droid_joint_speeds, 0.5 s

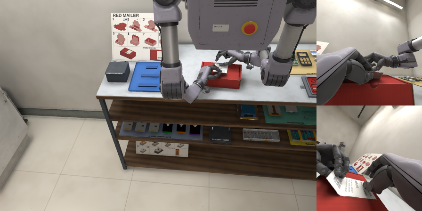R joints -5 -3 88 83 -73 -82, 373 5 91, 7 74 -67, 37 60 71, 19, tips 16 31 124, 22 65 126, 5 65 125, -11 40 66, -27 38 60. L joints -28 -4 83 137 -53 -111, 286 6 86, 55 -76 -34, -67 -16 -73, 0, tips 15 -41 124, 21 -50 125, 5 -54 125, -12 -43 56, -28 -40 51. Torso joints 638. Base. Camera -856 71 987, 68 18 -71, 16 -98 -9

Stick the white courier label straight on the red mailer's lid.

[-0.01, 0.00, 0.01, 0.00, 0.00, 0.00, 0.75, -0.003, -0.006, 0.000, 0.000, 0.000, 0.000, 0.000, 0.000, 0.000, 0.000, 0.000, 0.000, 0.000, 0.000, 0.000, 0.00, 0.00, 0.00, 0.00, 0.00, 0.00, 1.00, 0.001, -0.012, -0.006, 0.000, 0.005, -0.002, 0.000, 0.007, -0.003, 0.000, 0.000, 0.000, 0.000, 0.000, 0.000, 0.000, 0.000, 0.000, 0.000]
